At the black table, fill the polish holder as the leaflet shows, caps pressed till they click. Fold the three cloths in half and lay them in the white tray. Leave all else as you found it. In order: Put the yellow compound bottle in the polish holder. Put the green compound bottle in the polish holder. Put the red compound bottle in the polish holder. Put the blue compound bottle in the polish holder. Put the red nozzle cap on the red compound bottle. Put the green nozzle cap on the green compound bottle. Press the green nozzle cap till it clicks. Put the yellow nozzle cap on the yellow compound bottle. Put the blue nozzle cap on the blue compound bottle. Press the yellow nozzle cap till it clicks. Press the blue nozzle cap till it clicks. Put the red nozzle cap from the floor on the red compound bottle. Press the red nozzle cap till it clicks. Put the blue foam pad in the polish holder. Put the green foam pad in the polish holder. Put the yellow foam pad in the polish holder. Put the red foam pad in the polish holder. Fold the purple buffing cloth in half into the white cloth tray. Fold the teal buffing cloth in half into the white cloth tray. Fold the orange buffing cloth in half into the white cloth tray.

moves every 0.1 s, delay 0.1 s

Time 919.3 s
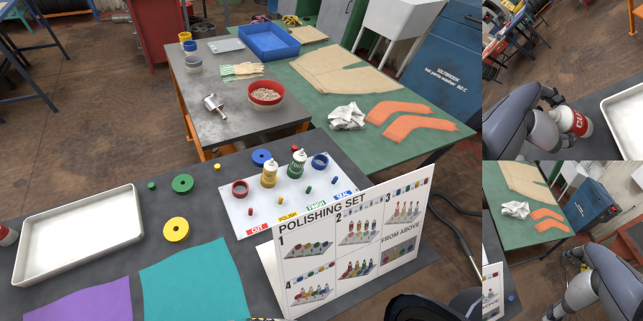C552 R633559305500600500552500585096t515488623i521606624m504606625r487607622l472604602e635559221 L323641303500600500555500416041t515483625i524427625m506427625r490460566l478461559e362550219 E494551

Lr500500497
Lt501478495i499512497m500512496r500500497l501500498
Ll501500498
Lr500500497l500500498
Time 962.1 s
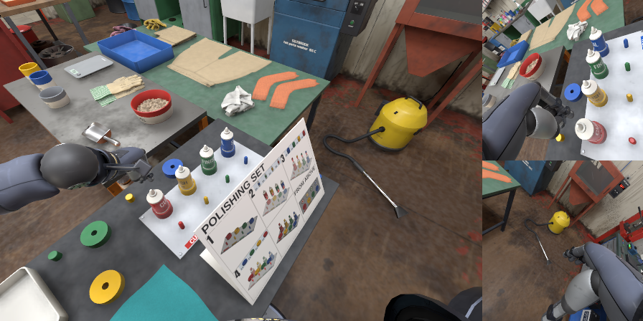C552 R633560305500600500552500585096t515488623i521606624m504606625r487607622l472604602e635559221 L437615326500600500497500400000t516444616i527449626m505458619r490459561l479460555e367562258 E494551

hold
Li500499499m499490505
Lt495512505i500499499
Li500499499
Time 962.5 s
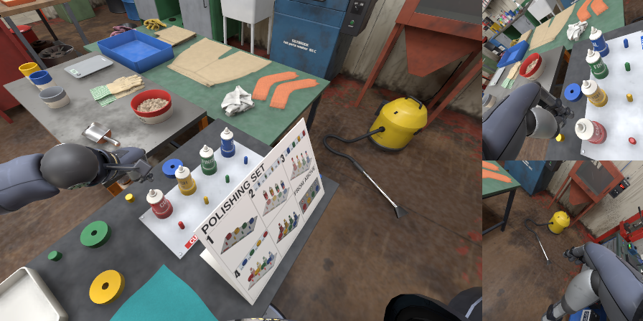C552 R633560305500600500552500585096t515488623i521606624m504606625r487607622l472604602e635559221 L437615326500600500497500400000t516446618i527449626m505457619r490459561l479460555e367562258 E494551

Lt495512506i501498499
hold
Lt495512505
hold
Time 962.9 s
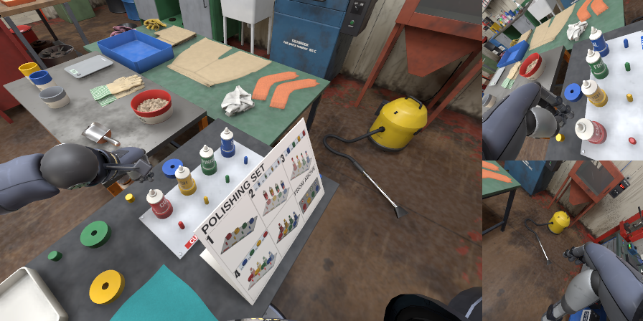C552 R633560305500600500552500585096t515488623i521606624m504606625r487607622l472604602e635559221 L437615326500600500497500400000t516446619i527449625m505456619r490459561l479460555e367562258 E494551

hold
hold
hold
hold
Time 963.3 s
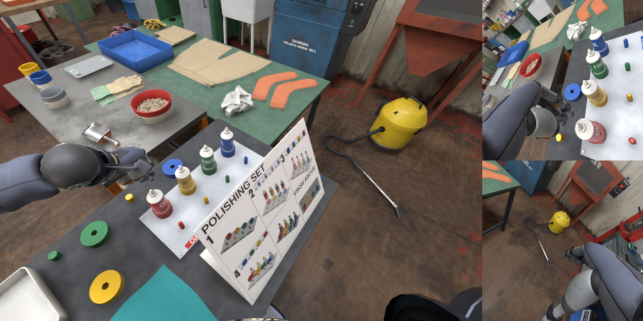C552 R633560305500600500552500585096t515488623i521606624m504606625r487607622l472604602e635559221 L437615326500600500497500400000t516447620i528448625m505455620r490459561l479460555e367562258 E494551

L501497502500502500500t495512504i500498500m498491505
L502494504500505500500t495522505i501490502m498483506r500500502l500500502
L503490506500508500500t495533504i502479501m499472505r499500503l500501503
L504487508500510500500t496532502i501477500m500473502r499500504l500502503
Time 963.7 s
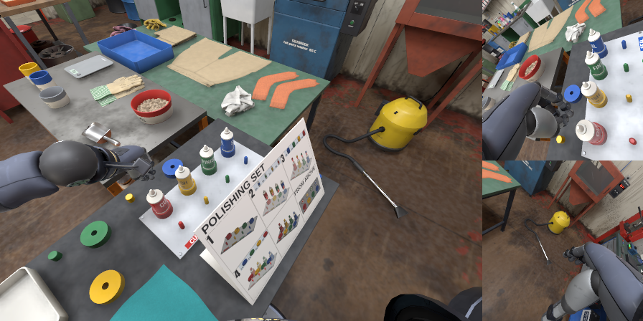C552 R633560305500600500552500585096t515488623i521606624m504606625r487607622l472604602e635559221 L437614327500600500494500400000t515455623i528445625m503448623r490459561l479460555e367562259 E494551

L504484510500513500500t499520500i500483499m501482500r500500502l500501502
L505483510500514500500t501509500m502492500r500500502l500500502
L505482510500514500500i497497500m502498500
L505482511500514500500t502500500i496500500
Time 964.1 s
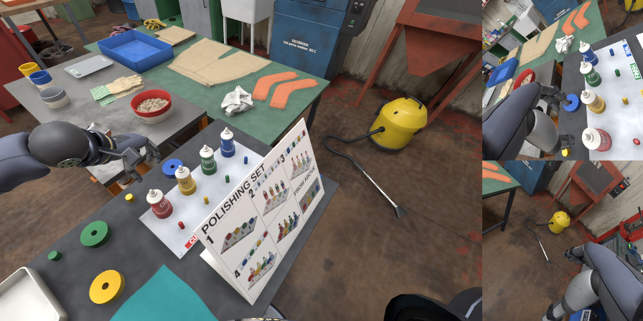C552 R633560305500600500552500585096t515488623i521606624m504606625r487607622l472604602e635559221 L439608331500600500476500403049t511485625i529421625m504421625r490460565l479462559e367559260 E494551

L505482511500514500500t502499500m501501500
L505483511500514500500i498501500
L505483511500514500500
L505482511500514500500t501499500
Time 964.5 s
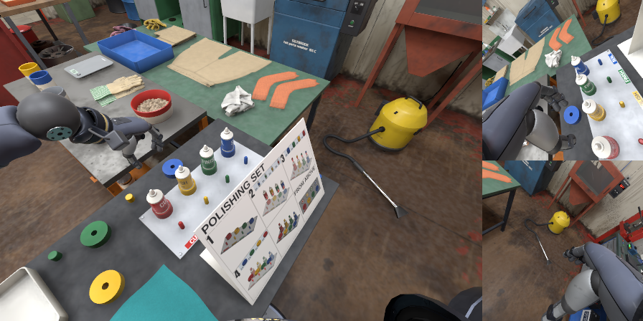C552 R633560305500600500552500585096t515488623i521606624m504606625r487607622l472604602e635559221 L441600336500600500456500410049t513485625i525421625m506421625r490459566l478461559e368557263 E494551

L505483510500514500500
L505483510500514500500t501499500i499501500m501501500
L505484510500513500500
L504486509500511500500
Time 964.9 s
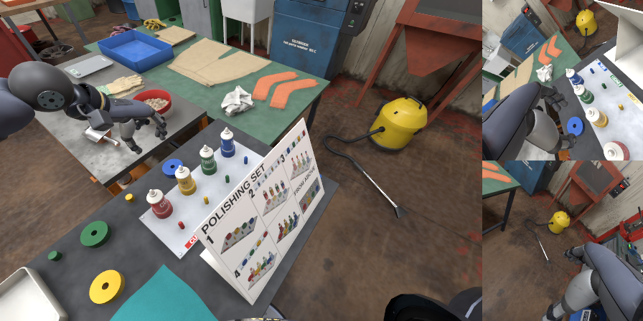C552 R633560305500600500552500585096t515488623i521606624m504606625r487607622l472604602e635559221 L443592340500600500438499421048t514485625i524422625m506422625r490459566l478461559e370555268 E494551

L503489507500509499500e504493508
L502492504500506500500e502496504
L501495502501503500500e501498502
hold
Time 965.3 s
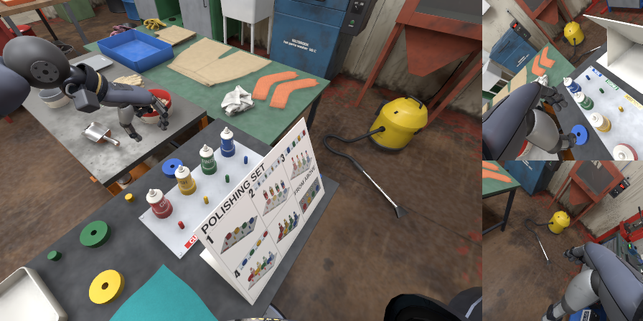C552 R633560305500600500552500585096t515488623i521606624m504606625r487607622l472604602e635559221 L445587344500600500428500431047t514484625i524423625m507422625r490459566l478461559e372553272 E494551

hold
hold
E502500
E515501
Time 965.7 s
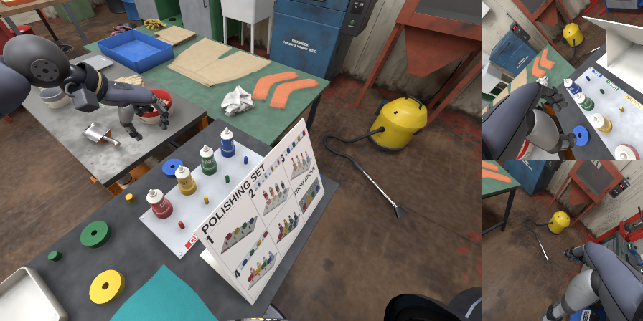C552 R633560305500600500552500585096t515488623i521606624m504606625r487607622l472604602e635559221 L445587344500600500427500431047t514484625i524423625m507422625r490459566l478461559e372553272 E494551

E541504
E574507
E606510
E632512
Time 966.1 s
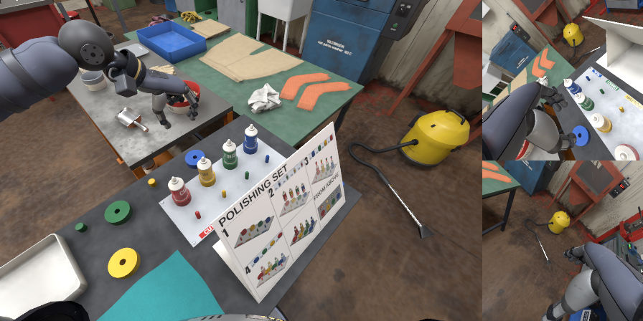C553 R645560278500600500568500573096t515488623i521606624m504606625r487607622l472604602e631559195 L468587353500600500415500447047t514484625i524423625m507422625r490459566l478461559e383553296 E505552

E647514
E650514
E642513
E623511
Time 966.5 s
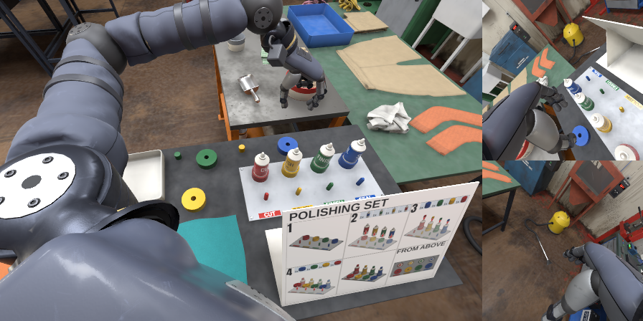C556 R645559187500600500598500520096t515488623i521606624m504606625r487607622l472604602e585557127 L544586350500600500400500505047t514484625i524423625m507422625r490459566l478461559e442552353 E541556

E595509
E560506
hold
hold
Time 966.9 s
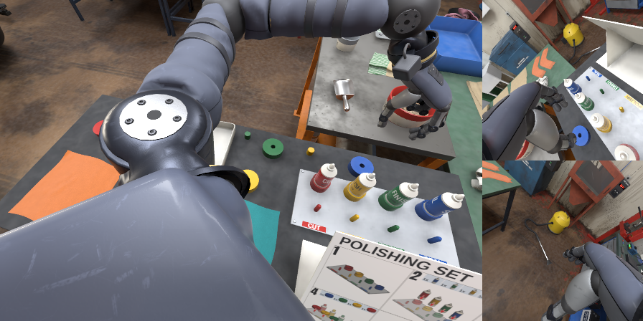C558 R616558135500600500598500481096t515488623i521606624m504606625r487607622l472604602e538557103 L586585324500600500410500544047t514484625i524423625m507422625r490459566l478461559e493551367 E564558

hold
hold
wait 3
R500500501
R502499504502499500500
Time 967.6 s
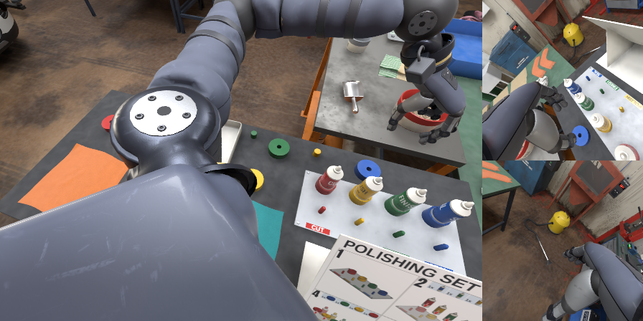C558 R614558132500600500598500479096t515488623i521606624m504606625r487607622l472604602e535557102 L588585322500600500411500546047t514484625i524423625m507422625r490459566l478461559e496551367 E565558

R505499509504498499500
R507499515506498499500
R509498521508497499500e506493500
R511497527511497499500e507491500
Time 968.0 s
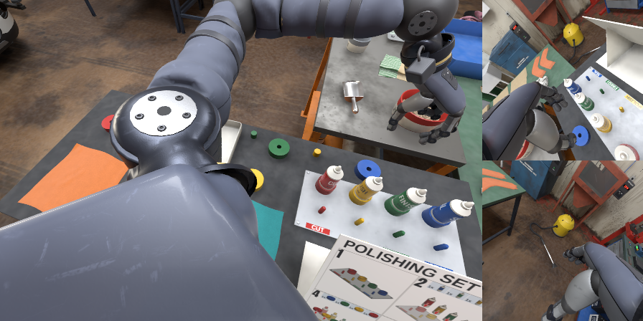C558 R616558137501600507598500481096t515488623i521606624m504606625r487607622l472604602e537556102 L589585322500600500411500546047t514484625i524423625m507422625r490459566l478461559e496551367 E565558

R512496533514496499500e508492500
R513495538517496500500e512491501
R513494543520496501500e515492502
R512491549523496503500e515491501 L500500500
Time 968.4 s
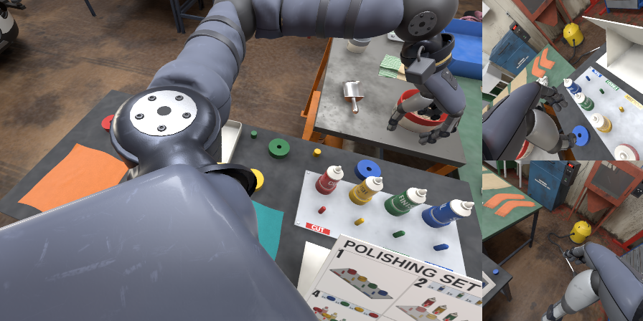C558 R622556153500596528599504487096t515488623i521606624m504606625r487607622l472604602e541552102 L589585322500600500411500546047t514484625i524423625m507422625r490459566l478461559e497551367 E565558

R511489554526497505500e517490502
R509486557530498507500e519492504
R508482558533499510500e520494505
R507478557535500514500e520493506 Le500499501
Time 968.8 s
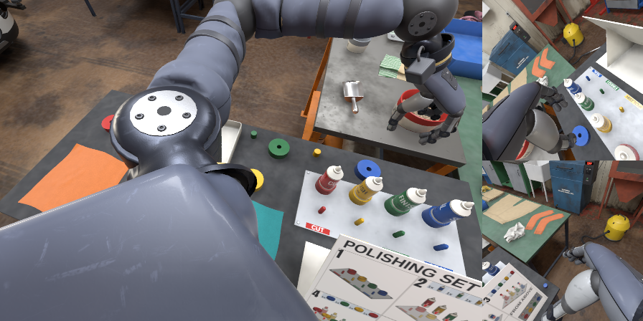C558 R626550178490576564599516496096t515488623i521606624m504606625r487607622l472604602e549549104 L588585322500600500411500546047t514484625i524423625m507422625r490459566l478461559e496551367 E565558

R507475555537501518500e521493508
R507472552538503522500e521497508
R509468545540505526500e521498508
R513467537540506531500
